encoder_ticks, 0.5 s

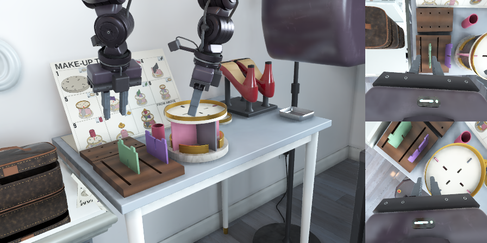R joints 95 -5 -103 104 -69 -16 -35, 354 142 153, 24 20 -95, 78 -62 6, 21. L joints 117 91 -124 132 -70 -18 -51, 396 335 177, 34 0 -94, 0 -100 0, 28. Torso joints 736. Base. Camera -330 567 389, 82 -47 -32, -51 -86 -6
3126,1996,873,3230,1268,1869,1651,21,3382,3081,637,3555,1256,1843,1463,28,736,0,0,2048

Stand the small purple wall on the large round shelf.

3214,2186,845,3433,1249,1876,1885,21,3313,2829,611,3579,1309,1781,1755,28,736,0,0,2048
